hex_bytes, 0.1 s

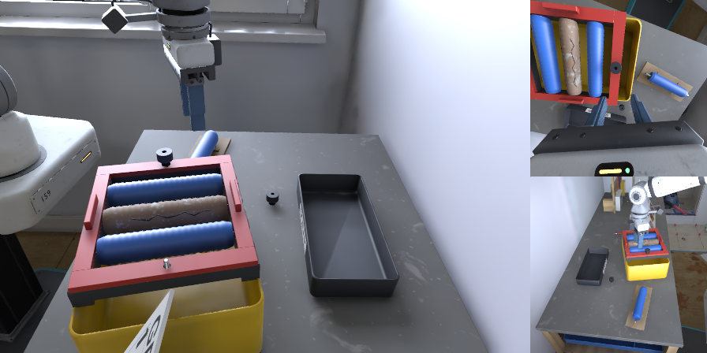R -103 261 528, 0 100 1, -39 -1 92, 43. Camera 482, 1 58 82, 100 -3 0

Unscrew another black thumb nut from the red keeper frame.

8C07C68327FE808A299CD
